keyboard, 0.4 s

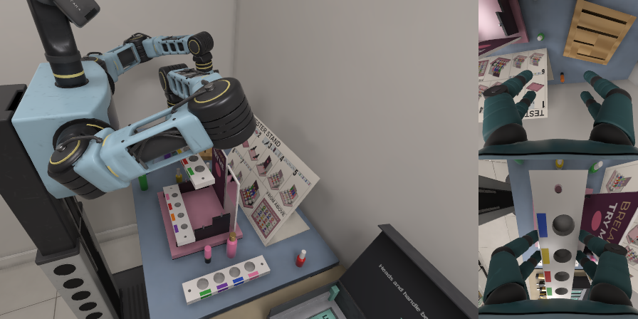R -137 476 661, 4 100 2, 88 -5 47, 49, tips 19 -32 130, 19 34 131, -19 33 131, -19 -32 131. L -81 456 941, 15 99 4, -29 0 96, 74, tips 18 45 131, 19 -45 131, -19 -45 131, -19 46 131. Base. Camera 767, 4 61 79, 100 -7 0

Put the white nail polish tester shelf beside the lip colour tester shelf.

R> d1 f82 k1 e4 j1 x15
